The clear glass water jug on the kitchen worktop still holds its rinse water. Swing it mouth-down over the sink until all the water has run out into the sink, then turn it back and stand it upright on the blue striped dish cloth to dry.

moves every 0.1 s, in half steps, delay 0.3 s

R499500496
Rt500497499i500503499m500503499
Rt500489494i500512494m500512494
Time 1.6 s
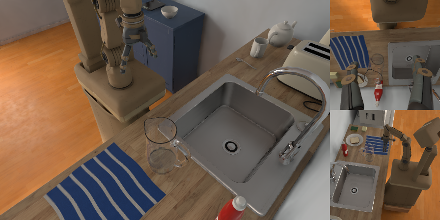C549 R472595388500600500572500570106t500437622i510562623m490562623e446562427

Rt500479486i500522486m500522486
Rt500475480i500526480m500526480
Rt500480482i500521482m500521482
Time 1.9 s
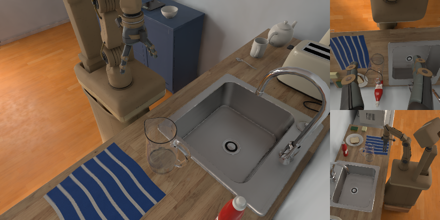C549 R472595388500600500572500570106t500435622i510564623m490564623e445562427

hold
Ri500505495m500505495
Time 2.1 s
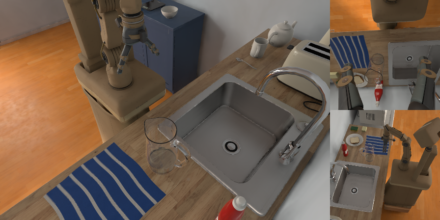C549 R472595388500600500572500570106t500422614i510577615m490577615e445562427

hold
Rt500499500i500501499m500501499
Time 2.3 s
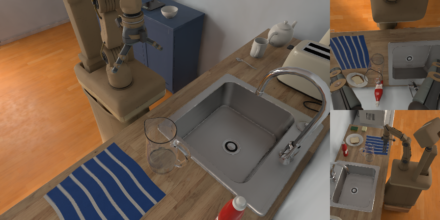C549 R472595388500600500572500570106t500409602i510591603m490591603e445562427

R502504495499496503500t500506505i500495505m500495505
R507510491499490509500t500511510i500488509m500488509
R513522484496480519500t500511509i500488509m500488509
R521534477494470530500t500511509i500488508m500488508
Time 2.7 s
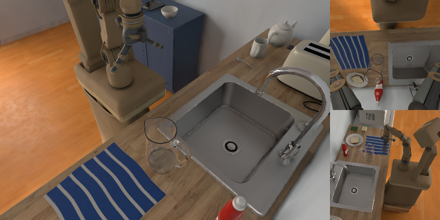C549 R472595388500600500572500570106t500407600i510593602m490593602e445562427

R528542472493460537500i500488508m500488508
R534546472491456542500t500505504i500495504m500495504
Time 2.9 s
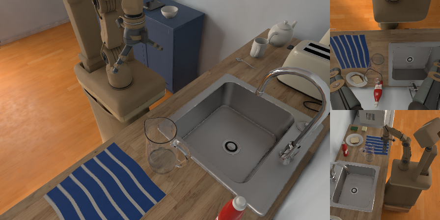C549 R473596387497600499569503572106t500412605i510588607m490588607e446562426

R536546471490454545500t500503502i500496503m500496503
R537544473488454546500t500504503i500497502m500497502
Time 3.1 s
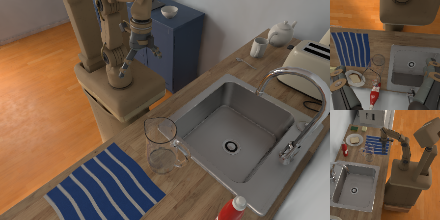C549 R475599385486599496560511579106t500419611i510580612m490580612e450563424

R537544475487454544500t500505503
R540544476489454543500t500502501
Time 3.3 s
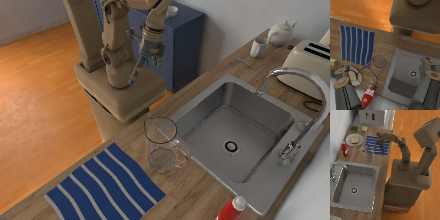C549 R478604382472595489544523587106t500423614i510574616m490574616e455565421

R540542476490454545500t500508504i500492504m500492504
R537542475488454546500t500501501i500499501m500499501
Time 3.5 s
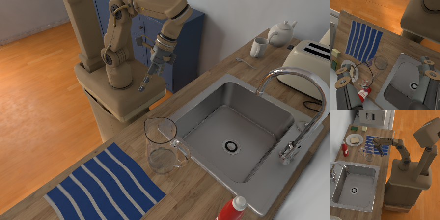C549 R482609379458588479523533592106t500425615i510573617m490573617e462568420

R537544475490454545500t500506503i500495502m500495502
R536546475490456547500t500497499i500502499m500502499
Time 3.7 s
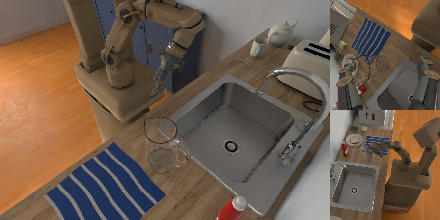C549 R486614376449579467501539592106t500427616i510572618m490572618e468571420

R532550472490458547500t500498499i500502499m500502499
R530554467491458549500
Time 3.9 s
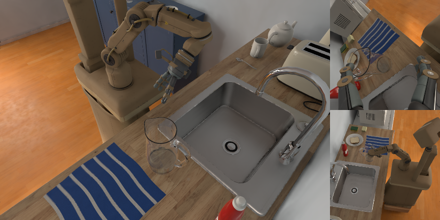C549 R490618374442567454478541588106t500430618i510568620m490568620e474575420

R524556463494458550500
R519558460494460550500
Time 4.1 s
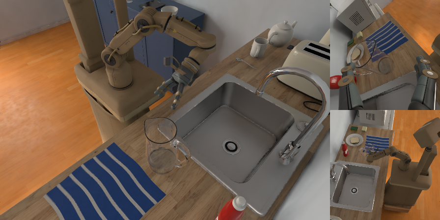C549 R494623371440555442456538581106t500431619i510567620m490567620e480579421

R512554463496466545500
R504548466497474537500
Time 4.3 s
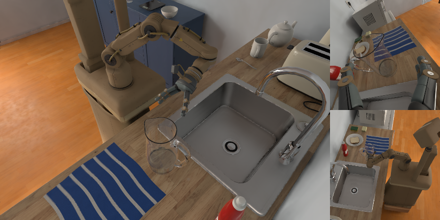C549 R498629367440541431438531572106t500429618i510570619m490570619e484585421

R500536472498482529500
R499524481500488517500
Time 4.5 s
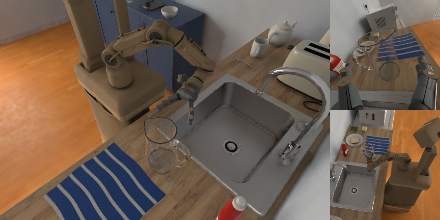C549 R500635363445528421423519561106t500428617i510570619m490570619e488590420

R498512490501492508500
hold
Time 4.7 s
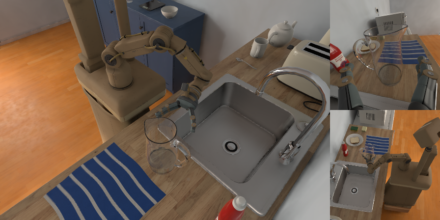C549 R501640359450518416415507552106t500428617i510570619m490570619e490595419

hold
R499500498
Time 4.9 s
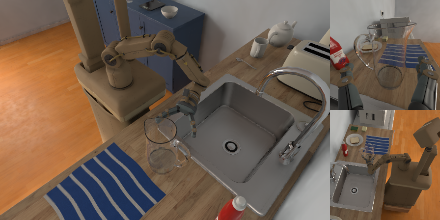C549 R501643357453515413412501548106t500428617i510570619m490570619e491598418

Rt500501501
R495500493
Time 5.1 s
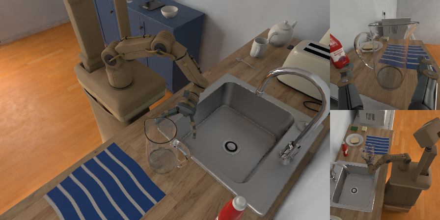C549 R501643357454514412412500547106t500428617i510570619m490570619e491598418

R489500487t500507503i500495502m500495502
R479502478t500503502i500498502m500498502
R471502468500502500500t500505502i500497501m500497501
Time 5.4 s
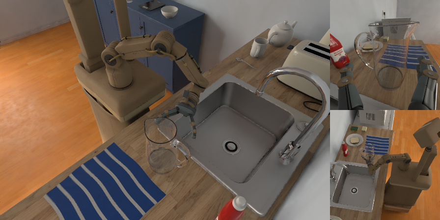C549 R501643357454514412412500547106t500428617i510570619m490570619e491598418

R468502463t500511504i500493503m500493503
R468502461t500501501i500498501m500498501
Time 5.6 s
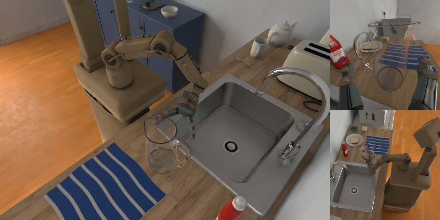C549 R500643356454514412412500547106t500430619i510570619m490570619e491597417

R469502465t500504502i500495502m500495502
R475502469t500494498i500502500m500502500
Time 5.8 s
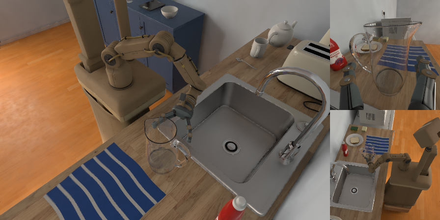C549 R497644353453514413412500547106t500433620i510568620m490568620e490596415

R482502477t500495498i500503499m500503499
R488502485
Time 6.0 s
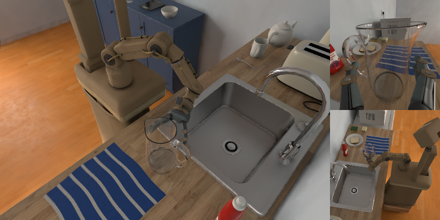C549 R494644348453514413412500548106t500438622i510564622m490564622e488596412

R495500493
hold
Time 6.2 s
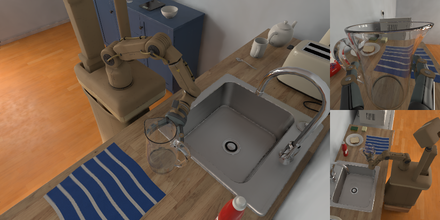C549 R491644345453514413412500547106t500437622i510564622m490564622e487595410

hold
hold
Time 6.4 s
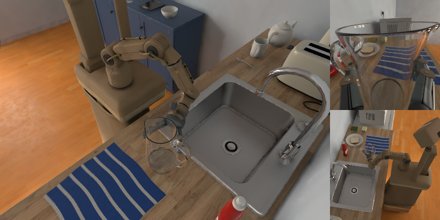C549 R490644343453514413412500548106t500433620i510566621m490566621e486595409

hold
R497500497
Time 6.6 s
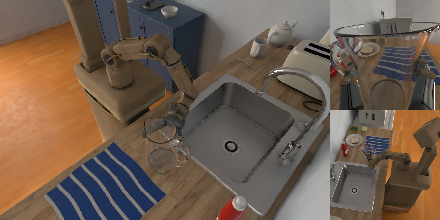C549 R490644343453514413412500547106t500432620i510567621m490567621e486595409

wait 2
Rt500502500i500499500m500499500
Rt500509502i500495502m500495502
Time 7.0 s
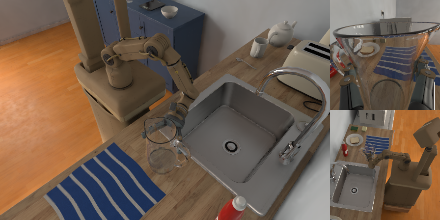C549 R490644343453514413412500547106t500432620i510567621m490567621e486595409

Rt500508502
Rt500503502i500497502m500497502
Rt500503501i500495501m500495501
Rt500504501i500493501m500493501
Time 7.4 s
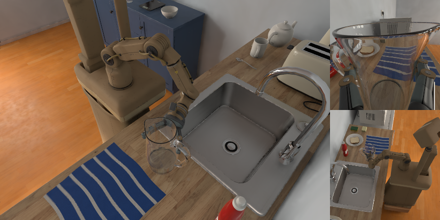C549 R490644343453514413412500547106t500437621i510565622m490565622e486595409

Rt500504500
Rt500498500i500495500m500499500
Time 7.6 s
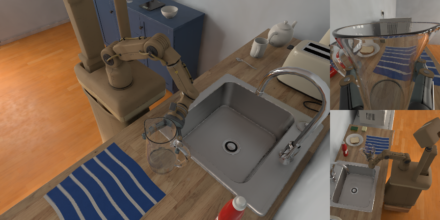C549 R490644343453514413412500547106t500439622i510563623m490563623e486595409

Ri500496500m500501500
R499502498i500499500
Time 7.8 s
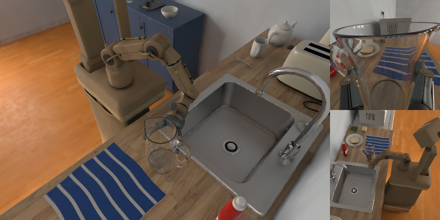C549 R490644343453514413412500547102t500441623i510558623m490558623e486595409

Rt500515503i500493502m500489503
Rt500528504i500484503m500479504
Rt500535502i500475503m500473503
Ri500474503m500472503
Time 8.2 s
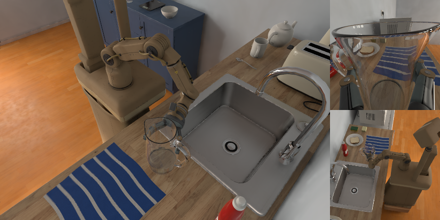C549 R490644343453514413412500547105t500438622i510555623m490559623e486595409

hold
Ri500474502
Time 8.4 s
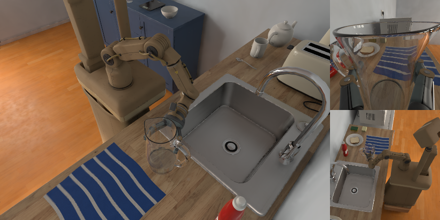C549 R490644343453514413412500547096t500445624i510555623m490557623e486595409

Rt500530502
hold
R497494497
R497484497
R499468498
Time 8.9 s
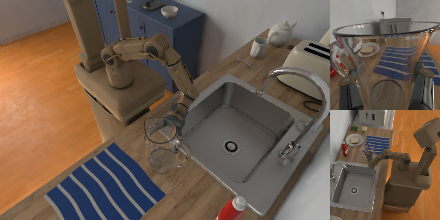C549 R490644343453514413412500547096t500445623i510554624m490556624e486595409

R498450501
R498448501
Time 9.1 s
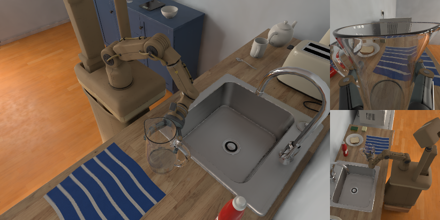C549 R490644343453514413412499548096t500445623i510554624m490556624e486595409

R498456501
R498474501
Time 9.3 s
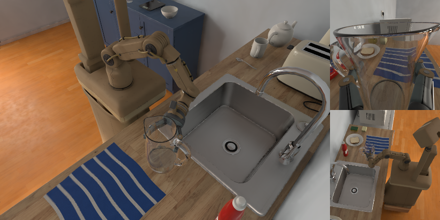C549 R490640343453514413412499547096t500445623i510554624m490556624e485593409

hold
R497496499
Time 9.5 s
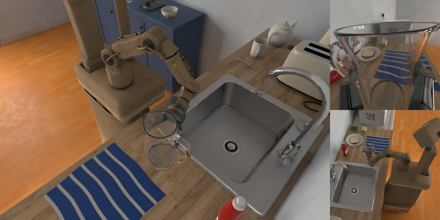C549 R490635343453514413412500548096t500445623i510554624m490556624e484589410

hold
hold
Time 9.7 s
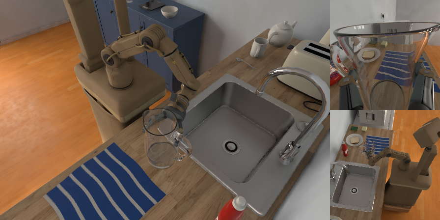C549 R490633343453514413412499547096t500445623i510554624m490556624e483588411

R502496506499498498500
R511494513499494498500
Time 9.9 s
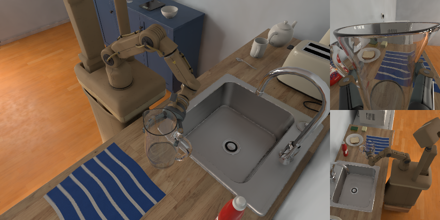C549 R490633343453514413412499547096t500445623i510554624m490556624e483588411

R526492528500484500500
R545492545500474500500
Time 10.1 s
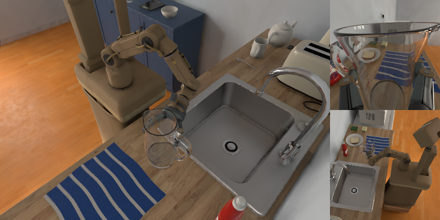C549 R490633343453514413412500547096t500445623i510554624m490556624e483588411

R560492560499466498500
R571490571499462498500
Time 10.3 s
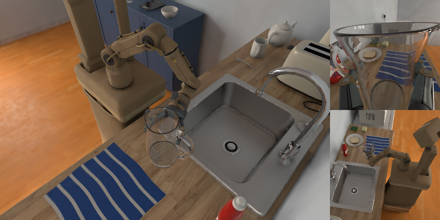C549 R492633345456514411410500544096t500445623i510554624m490556624e483587412

R576490574500458500500
R578490573502456499500
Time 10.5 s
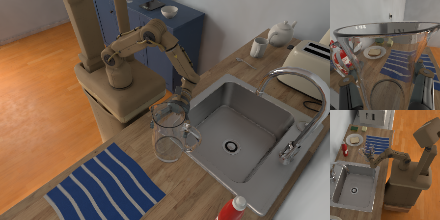C549 R498632350466514407406499534096t500445623i510554624m490556624e483585416

R576490574501458497500
R578492573499458498500
